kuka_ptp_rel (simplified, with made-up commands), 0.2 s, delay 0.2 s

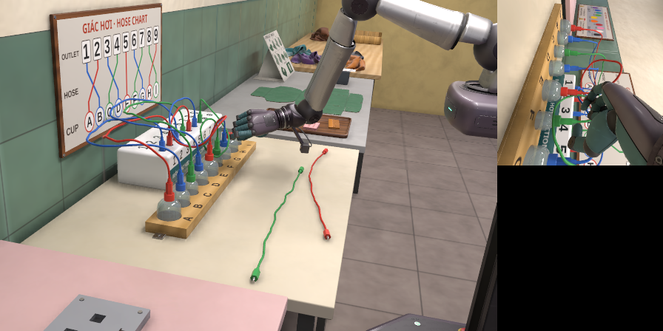R joints -1 76 -16 86 -38 -71 -34, 710 10 112, 87 -7 -49, 23 93 27, 15, tips 18 26 106, 17 68 108, 6 44 74, -10 40 66, -21 39 60. Torso joints 794. Base. Camera 368 1385 566, 19 -92 -35, -97 -23 6

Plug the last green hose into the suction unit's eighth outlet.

PTP_REL {A1 -3.30, A2 -3.83, A3 1.77, A4 7.76, A5 11.78, A6 4.00, A7 -2.99}
GRIP(15.1)
